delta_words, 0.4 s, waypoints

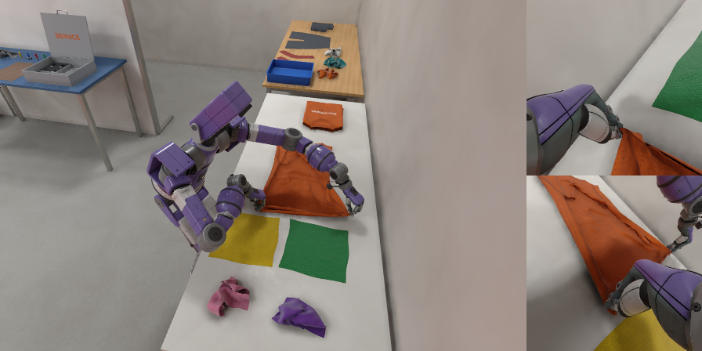R -16 1125 1061, -5 100 -1, 94 5 33, 0, tips 13 49 122, 22 46 124, 1 50 127, -13 47 122. L 454 1113 1011, 7 100 -6, -76 9 65, 0, tips 14 -42 124, 22 -52 126, 5 -45 125, -13 -47 122. Base. Camera 1956, 1 66 75, 100 -2 0

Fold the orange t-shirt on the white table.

R right 0t506529483i496481490m504487493r500500500 L left 23 up 31 near 9 tipnear 1 tipright 1t506463480i497524488m500509494r500500500 B500500500
